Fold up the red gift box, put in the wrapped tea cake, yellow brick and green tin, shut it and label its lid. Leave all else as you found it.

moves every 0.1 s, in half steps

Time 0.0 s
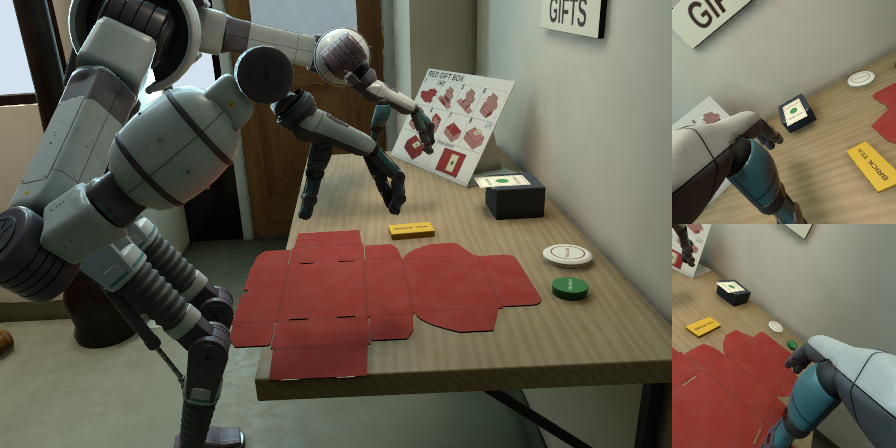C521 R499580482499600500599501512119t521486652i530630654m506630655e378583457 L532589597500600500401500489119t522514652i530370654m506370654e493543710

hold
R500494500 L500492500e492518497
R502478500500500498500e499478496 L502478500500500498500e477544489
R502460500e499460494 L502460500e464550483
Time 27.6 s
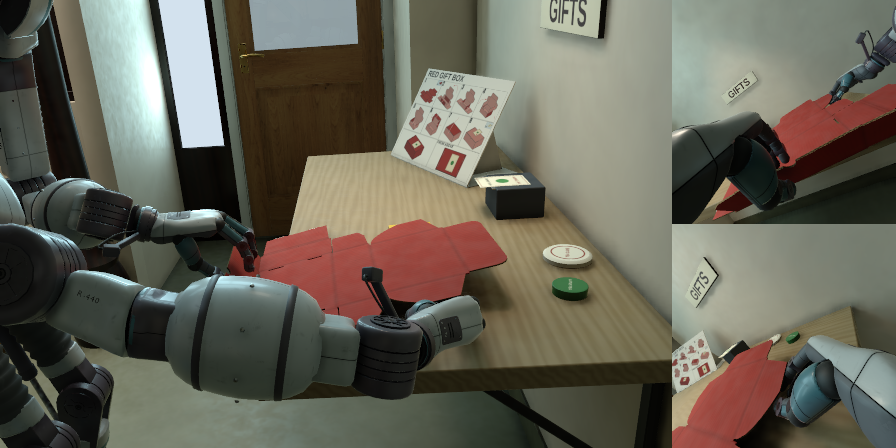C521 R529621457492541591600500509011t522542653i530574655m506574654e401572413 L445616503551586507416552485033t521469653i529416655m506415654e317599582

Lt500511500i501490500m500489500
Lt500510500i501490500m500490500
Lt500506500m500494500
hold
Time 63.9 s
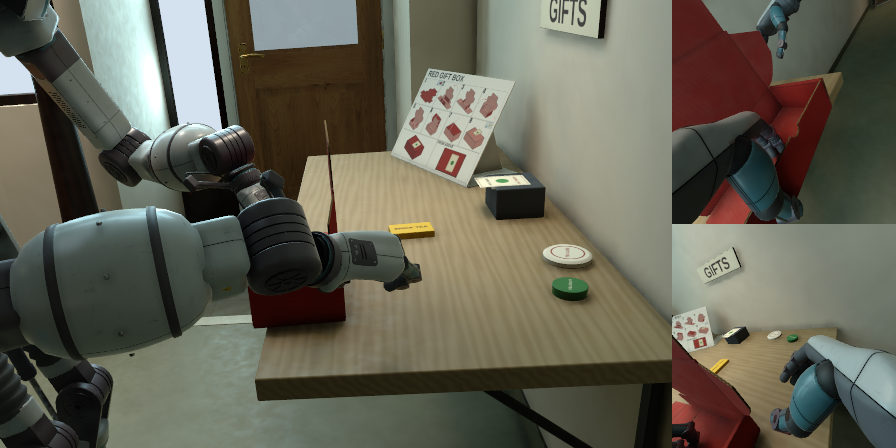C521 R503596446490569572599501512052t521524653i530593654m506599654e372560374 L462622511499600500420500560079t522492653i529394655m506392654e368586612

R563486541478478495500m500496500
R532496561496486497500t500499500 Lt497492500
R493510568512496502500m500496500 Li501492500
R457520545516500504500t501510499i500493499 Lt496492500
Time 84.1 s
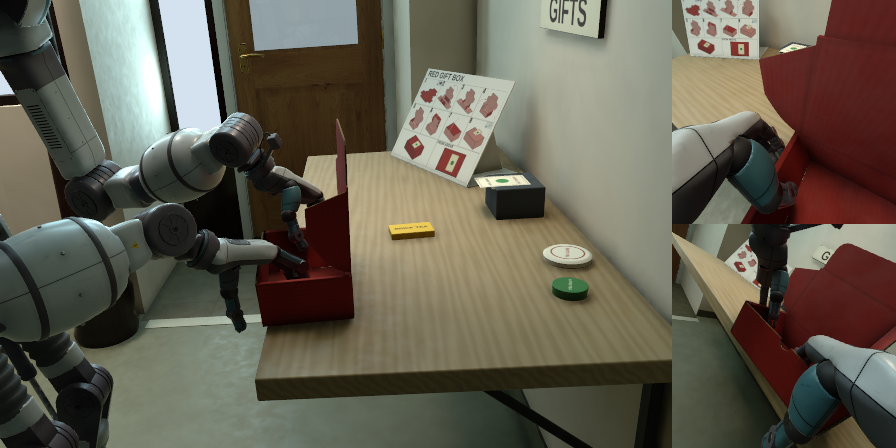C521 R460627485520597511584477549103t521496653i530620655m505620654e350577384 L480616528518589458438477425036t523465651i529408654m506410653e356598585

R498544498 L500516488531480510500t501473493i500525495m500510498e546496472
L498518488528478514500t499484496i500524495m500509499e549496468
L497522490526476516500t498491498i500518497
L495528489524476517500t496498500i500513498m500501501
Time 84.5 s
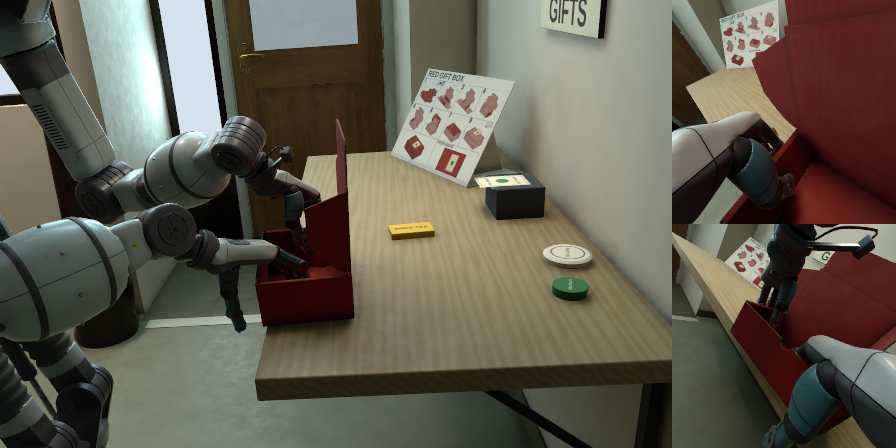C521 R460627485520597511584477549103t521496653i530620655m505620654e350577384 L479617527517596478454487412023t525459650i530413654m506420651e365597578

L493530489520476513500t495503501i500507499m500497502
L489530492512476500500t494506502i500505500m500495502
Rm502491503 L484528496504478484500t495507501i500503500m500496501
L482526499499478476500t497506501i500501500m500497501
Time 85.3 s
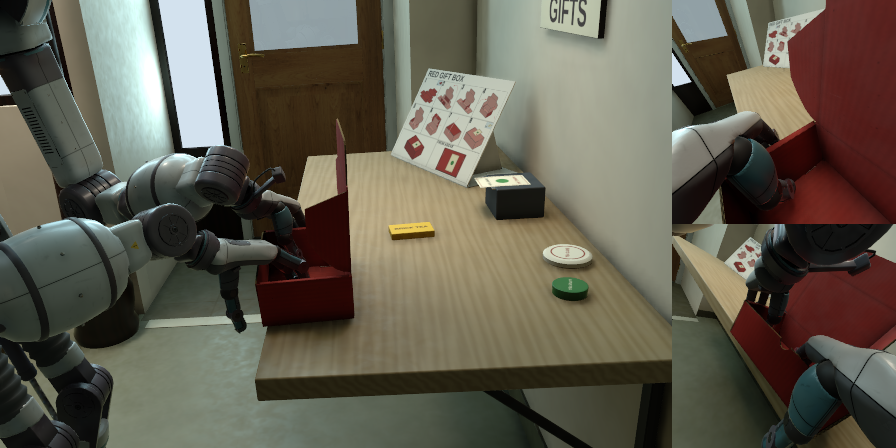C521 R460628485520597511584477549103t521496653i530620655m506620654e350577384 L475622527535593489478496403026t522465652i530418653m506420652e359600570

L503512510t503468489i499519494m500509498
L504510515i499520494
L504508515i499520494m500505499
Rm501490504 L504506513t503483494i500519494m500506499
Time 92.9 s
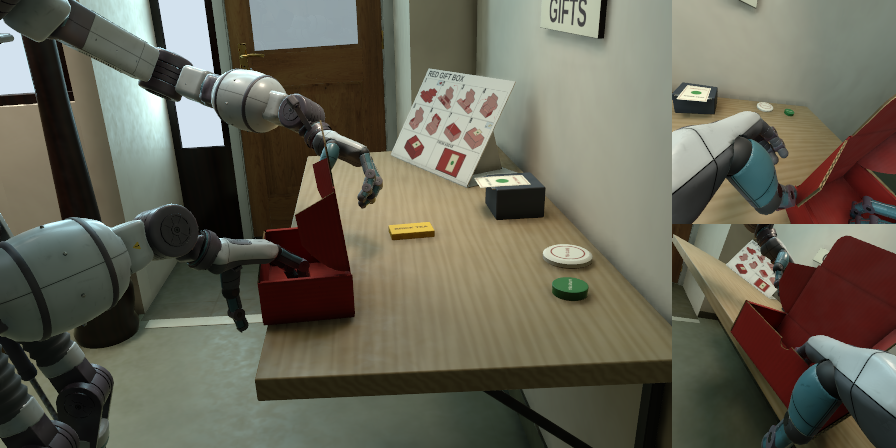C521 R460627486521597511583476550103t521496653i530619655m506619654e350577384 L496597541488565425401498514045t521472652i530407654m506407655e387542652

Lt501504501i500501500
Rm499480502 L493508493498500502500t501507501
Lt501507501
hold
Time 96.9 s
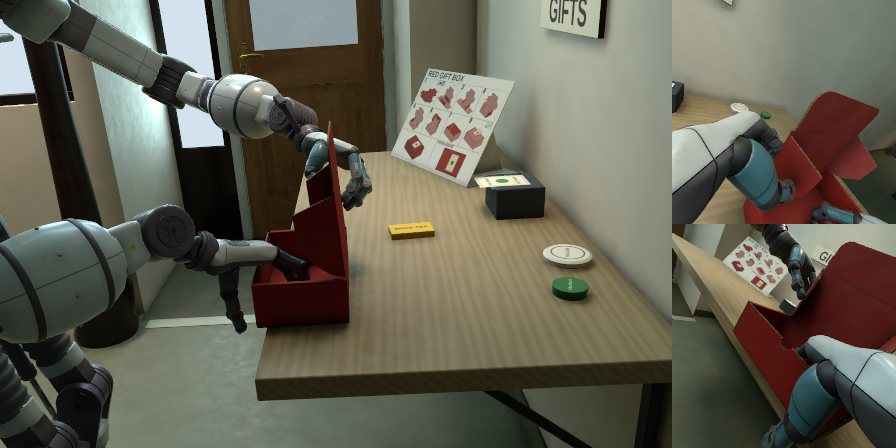C521 R460628485521597511584476548103t521496653i530620655m506619654e349577384 L492590520484558420402500520030t521465652i529416653m506413654e391547646

Lt501499500i500503500m500501500
Lt501501500i500502500
Lt501502501i500501500
Rm503498504 Lt501502501
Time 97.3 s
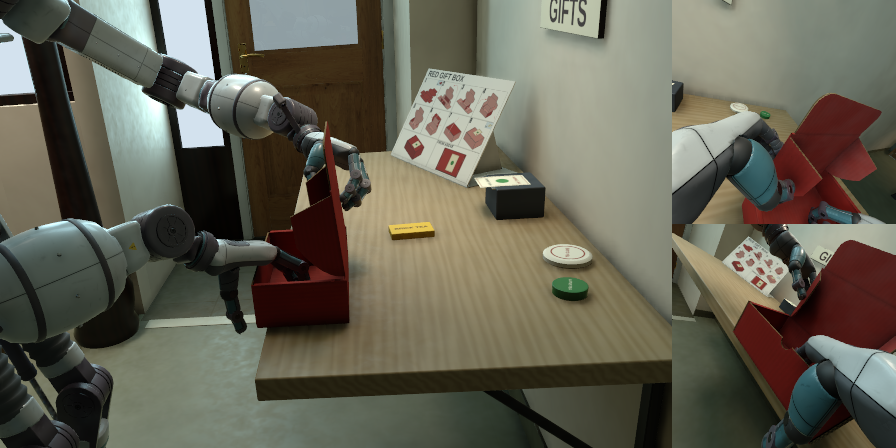C521 R460628485521597511584476548103t521496653i530620655m506619654e349577384 L491590520484558420402500520031t521466652i529416654m506414654e391547646

L504504499t501500500
L510500487t502489498i500508499m500503500
L516492474500502500500t503477493i500516496m500507498
L523490463t504469490i500521494m500510497
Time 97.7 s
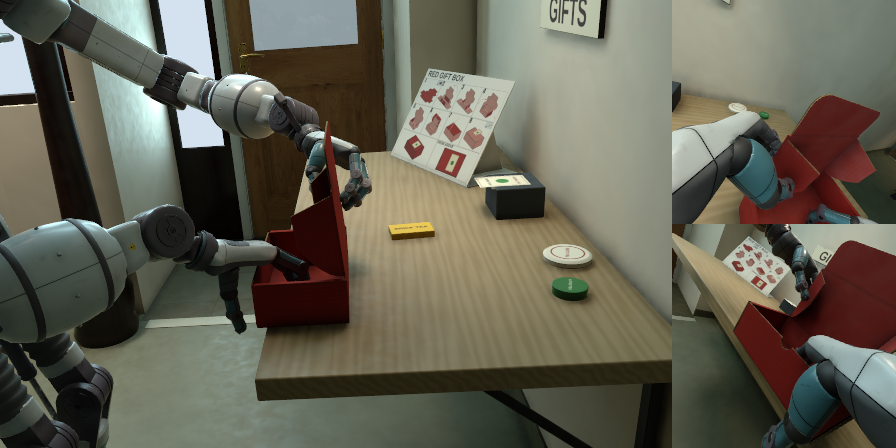C521 R460628485521597511584476548103t521496653i530620655m506619654e349577384 L492589518484558420402500520020t521459651i529420653m506417653e393547645

Rm503498504 L525492463t504477492i500518494
Rm503499504 L520498474t503484494i500516494m500507498
Lt504487495i500514495m500505499
Rm504494504 L500500498t502495498i500506498m500501500
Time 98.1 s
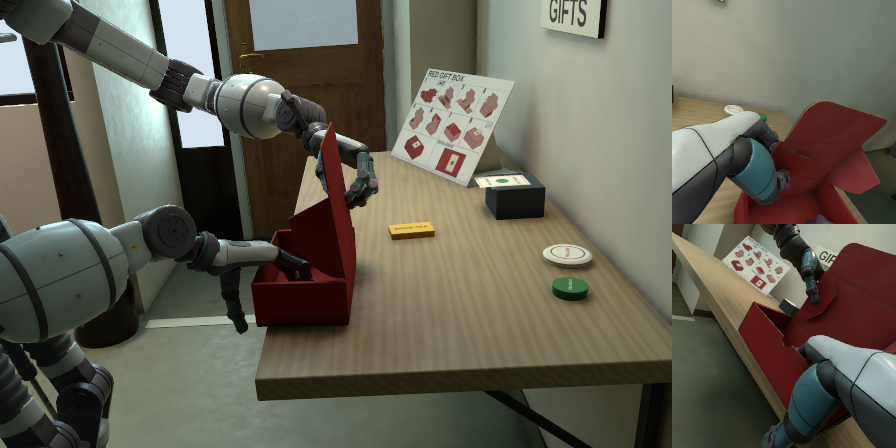C521 R461628485522597510584476548105t521496653i530620655m505623655e349577385 L496588514484558420402500520003t520449648i529426652m506425651e396548642

L494500511t501499500i500501500
Rm504493503 L493500521i500501500m500500499
Rm504491503 L494500531t501499500i500501500m500500499
Ri500499500m504490503 L500504546t501499499i500501499m500500499
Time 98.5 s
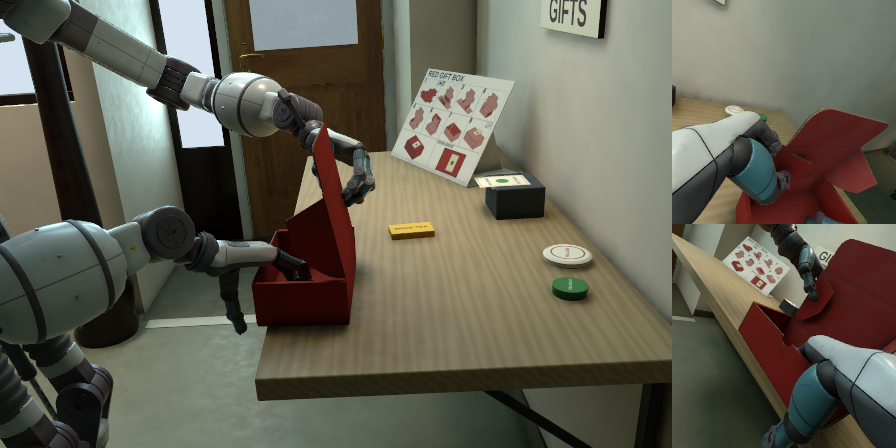C521 R460628484522597511584476548106t521496653i530620655m505625655e349577385 L494587517484558420402501521008t520451649i529424653m506422652e394547644

Rm504488503 L504506559t500498499i500503499m500502500
L500506575t500501499i500501499m500500499
Ri500498499m504487502 L488506587t500506500i500496499m500496499e457476545
Rm504486502 L489506567t500517503i500488500m500488501e465480535
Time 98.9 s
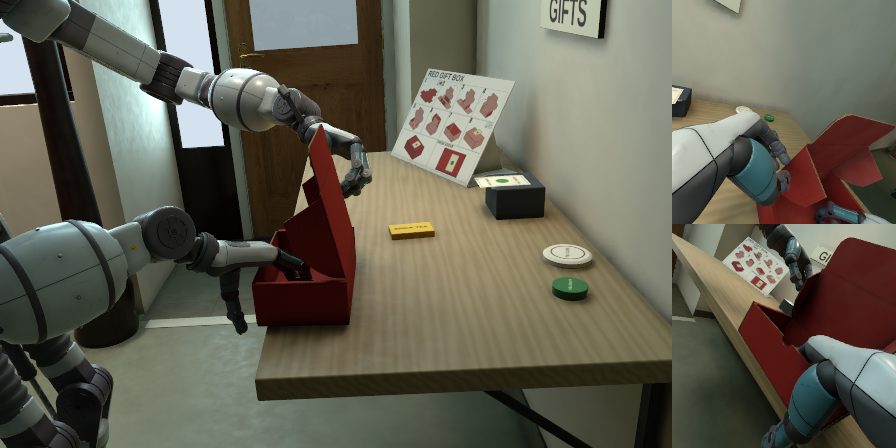C521 R460628485522597511584476548105t521496653i530620654m505624654e349577385 L493587531484558420402501520011t520453648i529421652m506420651e387543651

Rm505485503 L496506532t501522504i500483501m500485503e484490516
Ri500499501 Lt501519504i500487502m500488503
Rm505484503 L506504499t501513502
Rm505483503
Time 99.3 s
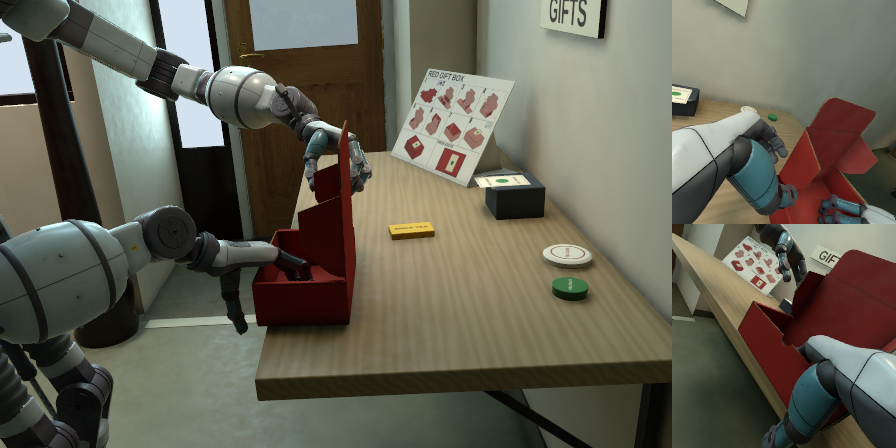C521 R461628484521597511584476548105t521496653i530619654m506624654e349577385 L492588534484558420402500521051t521476653i529405654m505405654e385542653

Rm504482503
Ri499499500m504481503 Lt500502500
L504502503
Rm504480502
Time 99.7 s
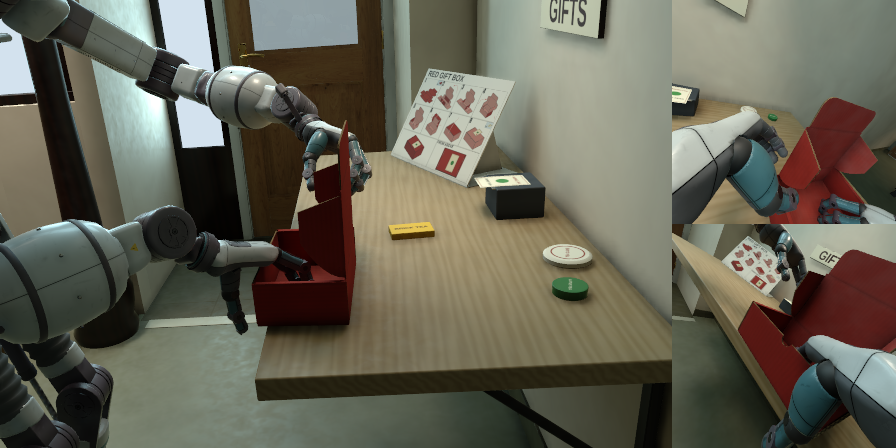C521 R461628485521597511584476548105t521496653i530619654m506624654e349577385 L491587535483558420402500521054t521479653i529405654m505404654e385542653

Rm504479502 Li501499500
Ri499500501m504479503
Rm504478503
R495540505490502525500t500504500i500496500m502490502 L506502517
R506524517490514531500t500506500i500497499m501491500 L510496560
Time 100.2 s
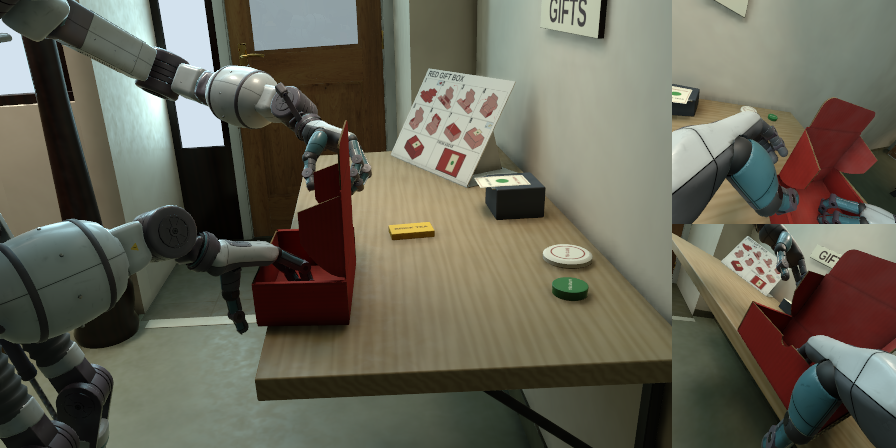C521 R461628485521597511585477547103t521497653i529618655m506623654e349578385 L491587535483558420402500521055t521480653i530404654m505404654e385542653

R515508524489526535500t500508500i500494499m500489500 L513488593502498498500t500498500i500502500m500502500
R524496530487532537500i500494500m500487501 L511480596511496493500t500496500m500501500
R526484530487534533500t500506500i500493500m500493501 L506476576522494489500t500499500i499500500
R527476526490536529500i500495500m500494501 L501478549530490484500t500499500i499500500
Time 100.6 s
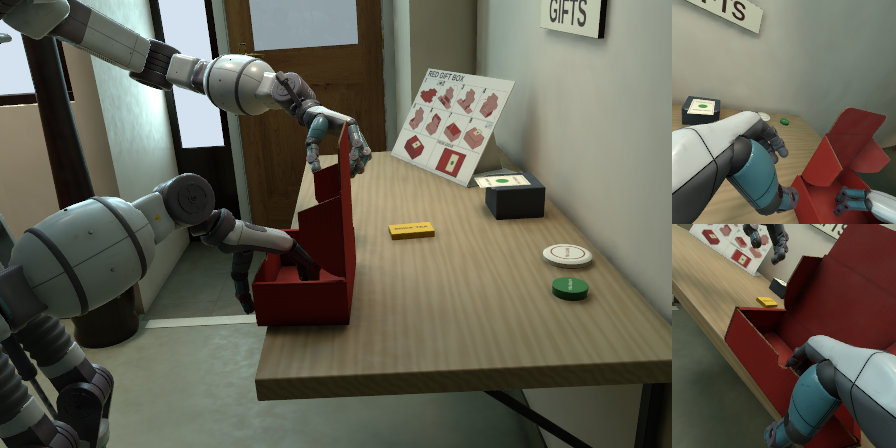C521 R464625490506600503595493529084t522506653i529611654m505610653e357585399 L493583553488564424402503518051t521477653i530405654m506406654e379534661

R529474524493536523500t500505500i500494500m500495501 L496478528533490480500t501491499i500506500m500503500
R533480525496538516500t500505500i500495500e553520580 L491478519533490480500t500498500i500502500m500502500
R537492525499536510500m500495500 L489480519533490480500t500499500i500503500m500504500
R541502522499536508500t500505500i500496500m500499500 L491482521533488480500t500492499i500505499m500503499
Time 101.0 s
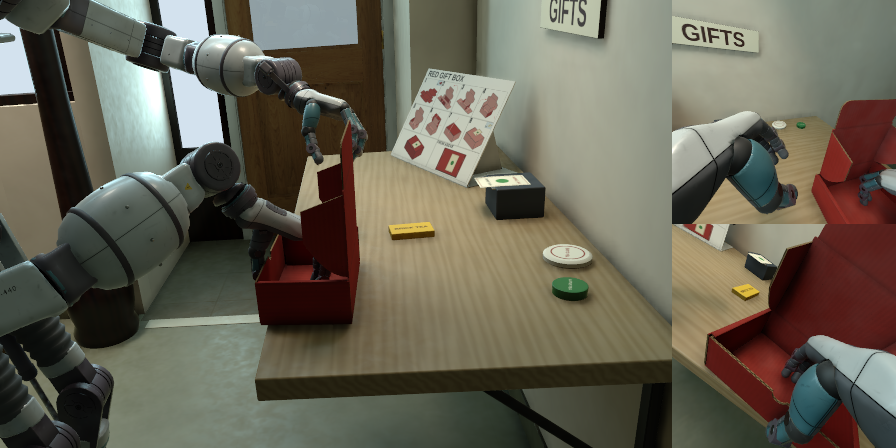C521 R470621495495600501600505504073t521511653i529604654m505605654e367590415 L493579559504580441402514512045t522474653i530408654m506408654e376525666

R548504517497530506500t500511500i500493500m500498500 L495482522535490481500t500501500i500500501m501500500
R550506507t500501500i501500500 L495484522535490481500t500501501i500501501m500502501
R538496499498506500500 L496486518529490482500t500496500i500503500m500502500
R506478497t500495500 L497494508518494490500t500501500i500502500m500501500
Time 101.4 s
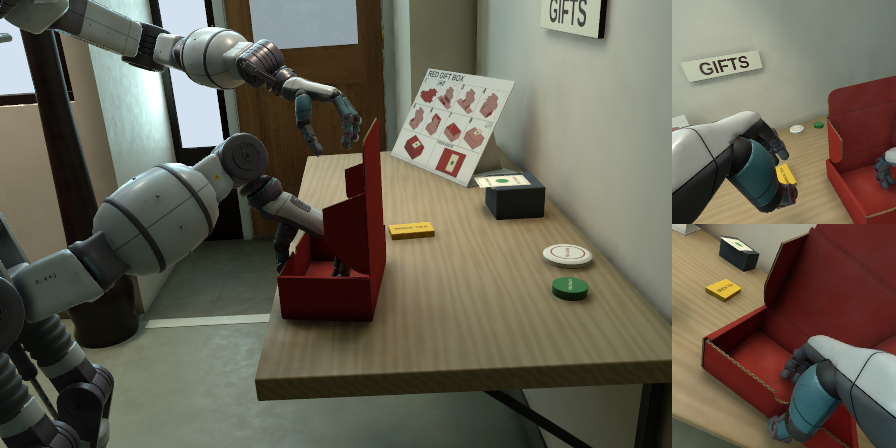C521 R479621497493600501599507491068t521514653i530602654m505603654e374591425 L493574565520590461404525509040t522471653i530411655m506411655e372525668

R482454501t500497500 Lt500501500m500501500
R476434501t500499500
R482424501e521490497
R488420500500500502500e531488498
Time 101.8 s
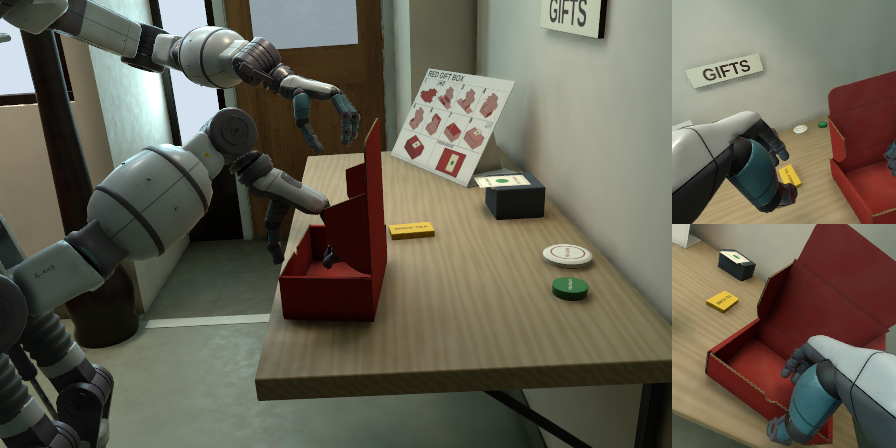C521 R476610497494600501599506490071t521512653i530603654m505603654e376590424 L493574565521591464404526509040t521472653i530412655m506412655e372525667

R490432501
R492462499
hold
R498502500
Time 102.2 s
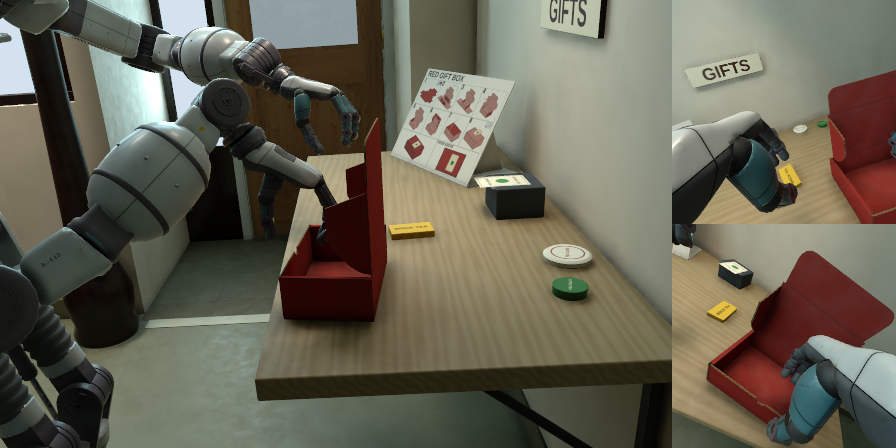C521 R475599497493600501599507491071t521512653i530603654m505603654e379588425 L493574565521591464404526509040t521472653i530412655m506412655e372526667

hold
hold
hold
R496502501 L496504499
hold
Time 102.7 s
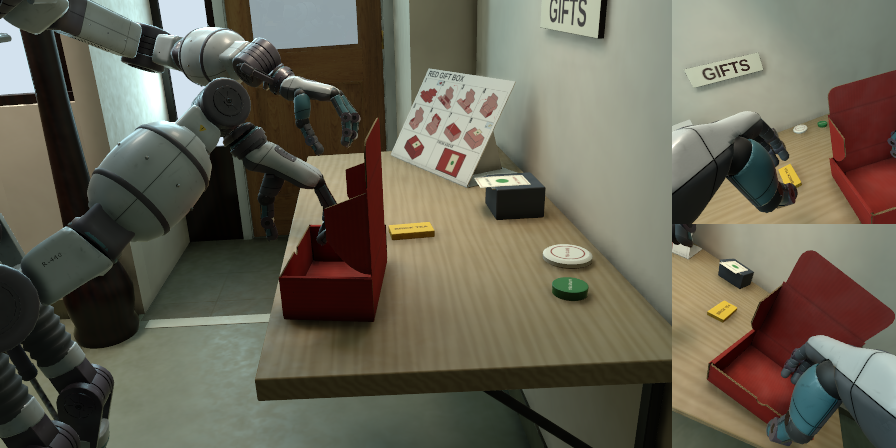C521 R475599497493600501599507491071t521512653i530603654m505603654e380588425 L493574565521591464404526509040t521472653i530412655m506412655e372526667

R496502501 L496502499
hold
hold
hold
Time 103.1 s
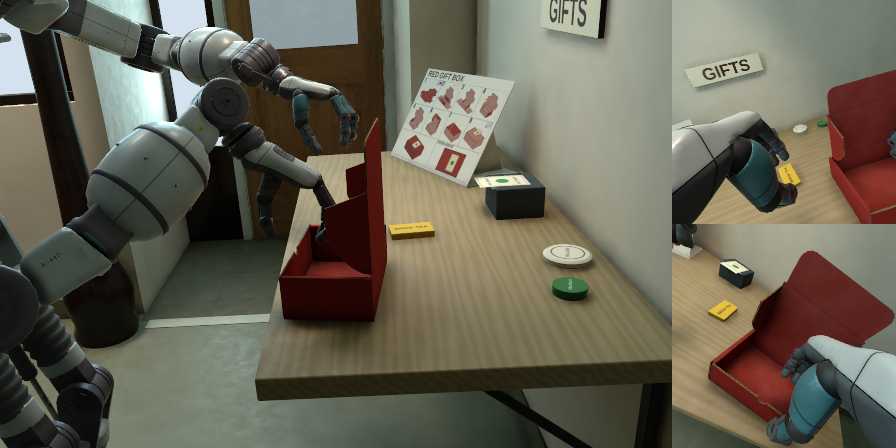C521 R474599497493600501599507491071t521512653i530603654m505603654e379589425 L492574565521591464404526509040t521472653i530412655m506412655e372525667

R472492472507502493500 L538518517500504500500
R446482440512502486500 L574534535500510500500
R444474411515502482500 L595544546500512500500
R463464402515502482500 L589538541500512498500e551492483
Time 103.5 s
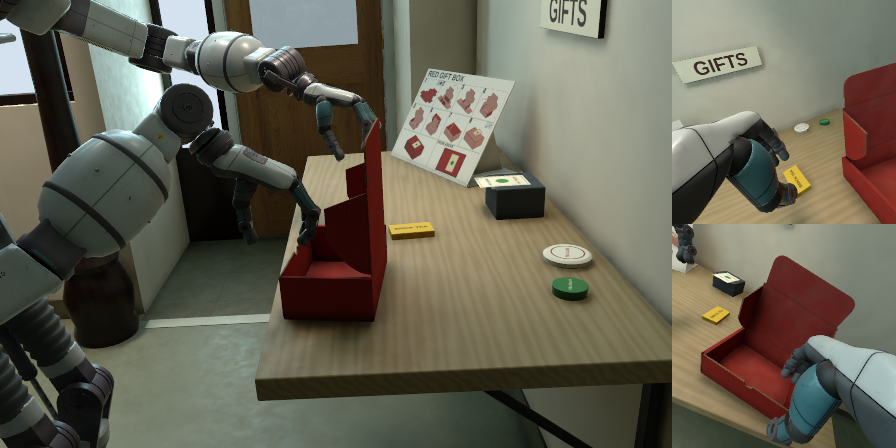C521 R466594485503600509599498490071t521512653i530603654m505603654e367590414 L506581571518591463405525516040t521472653i530412655m506412655e378526665

R476460398514504484500 L559526528
R482462397514504484500e420470406 L524510514
R493470394514502484500 L502502502500500500500
R505480392514502484500
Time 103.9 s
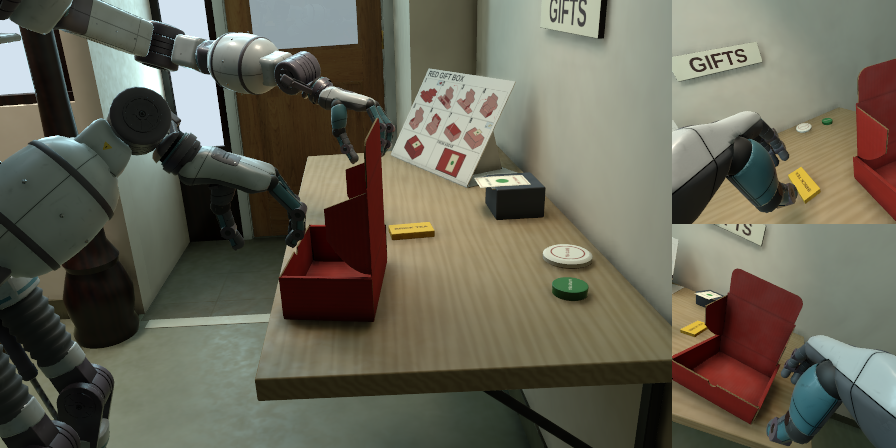C521 R464586465515597518598487487071t521512653i530603654m505603654e350584395 L511583574518591462405526518040t521472653i530412655m506412655e382525664

R521494392514502484500
R533502394515504482500
R539506396515504482500
R536506404512502484500
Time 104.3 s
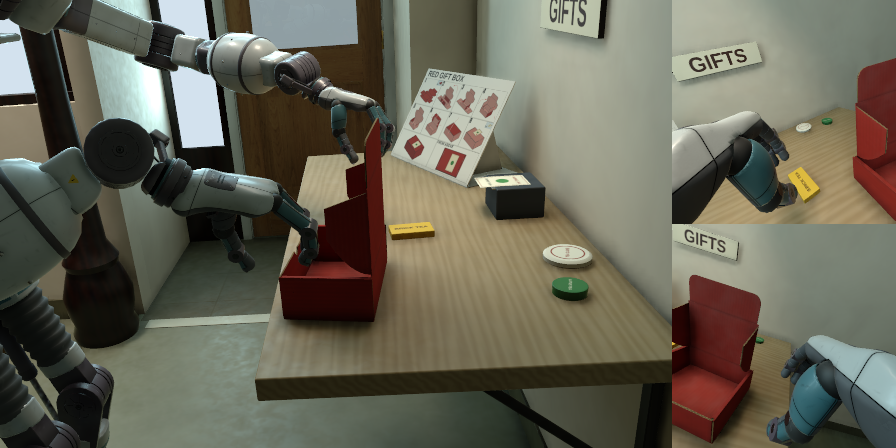C521 R472586444527592528596477483071t521512653i530603654m505603654e337577382 L511583574518591462405526518040t521472653i530412655m506412655e382525664

R521502436508502489500
hold
R500502498
hold
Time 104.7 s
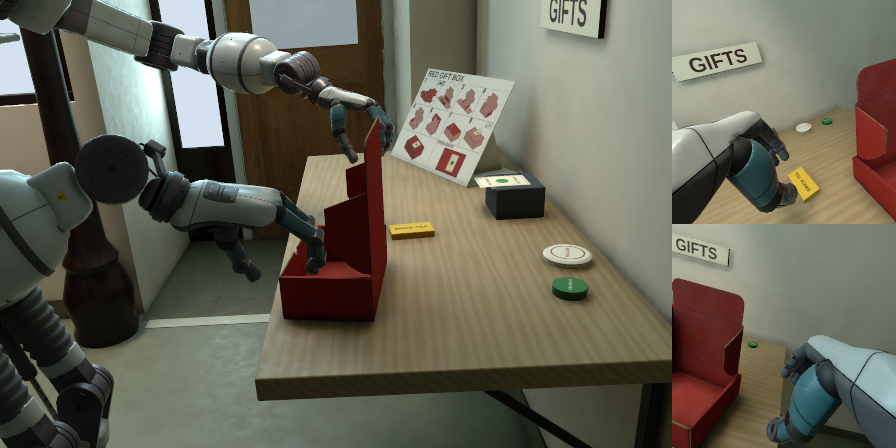C521 R473586439530591530595475482071t521512653i530603654m505603654e333574379 L511583574518591462405526518040t521472653i530412655m506412655e382525664

hold
hold
R500500500 L498500498
hold
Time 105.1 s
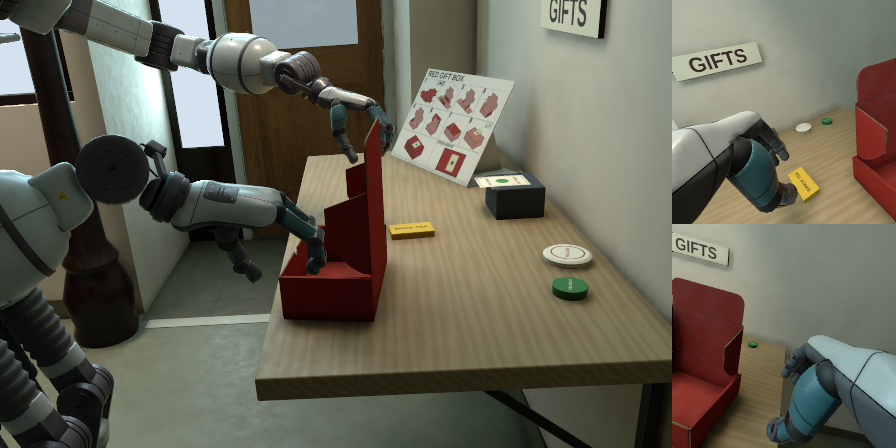C521 R474586439530591530595474482071t521512653i530603654m505603654e333574379 L511583573518591462405526518040t521472653i530412655m506412655e382525664

hold
R500500500 L500500500
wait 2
B500501499
B502504496
B505509492
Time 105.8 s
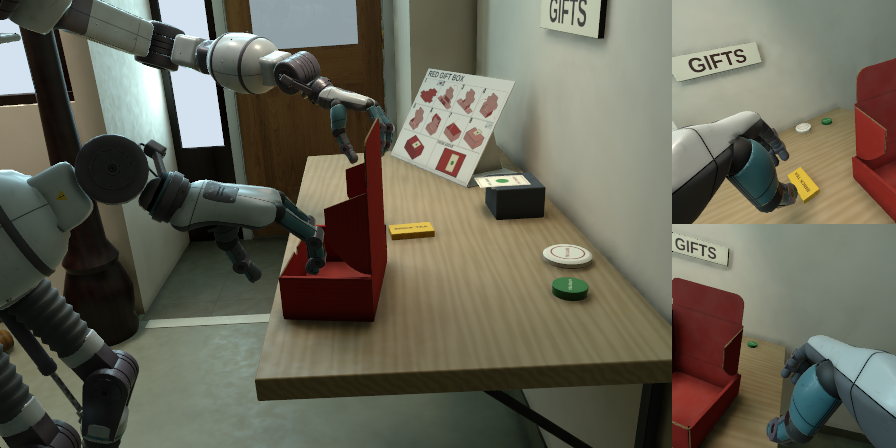C521 R473586438530591529595474481071t521512653i530603654m505603654e333574379 L511583573518591462405526518040t521472653i530412655m506412655e383525664

R502500502 B508514487
B510519482
B512523478
B515526474
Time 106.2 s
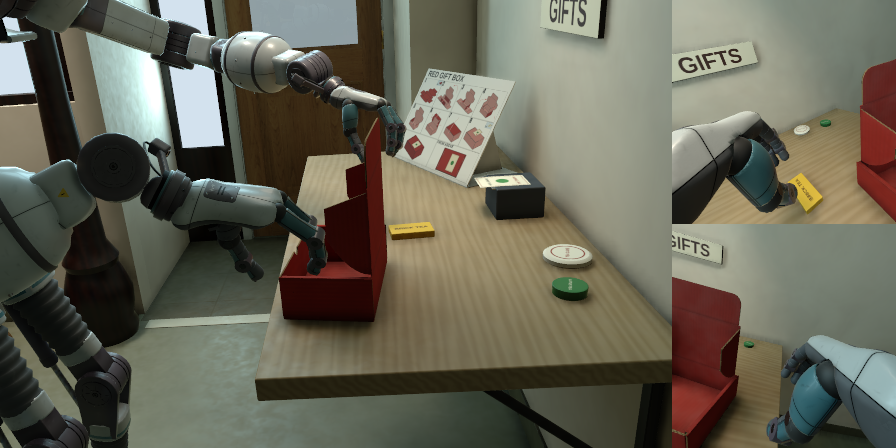C521 R474586439531591528594474477071t521512653i530603654m505603654e331574386 L518583572516591461406526523040t521472653i530412655m506412655e394525668

B517530471
B519533468
B520535466
B521537464
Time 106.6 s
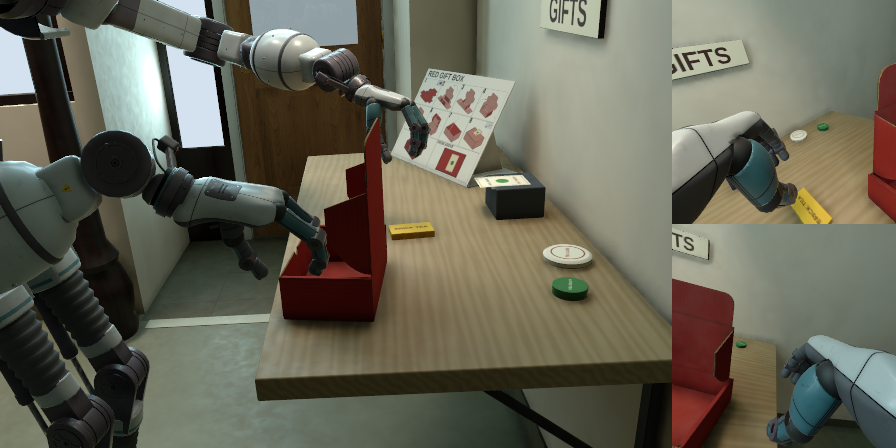C521 R475586439534591525592474469071t521512653i530603654m505603654e328574399 L531583567512591460408526531040t521472653i530412655m506412655e416525674

B521538463
B522539462
B522539461
B522539462
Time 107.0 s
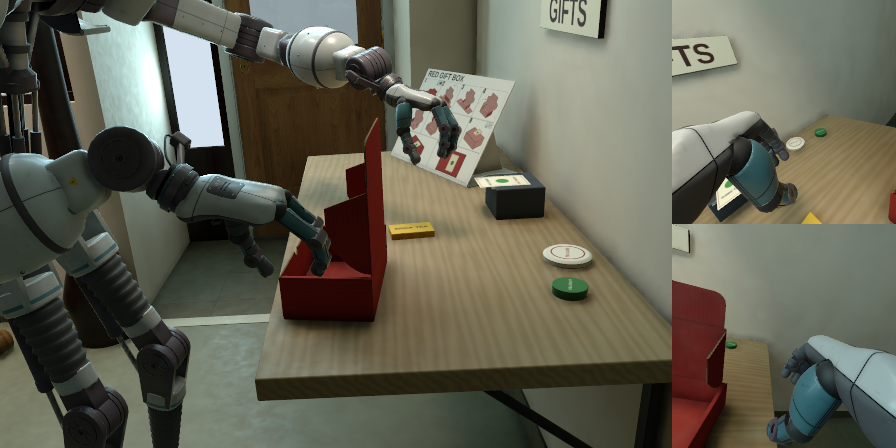C521 R476585439536591522588474460071t521512653i530603654m505603654e326574416 L544583562508591459412526539040t521472653i530412655m506412655e443525680

B522538463
B521536465
B519534467
B517531470
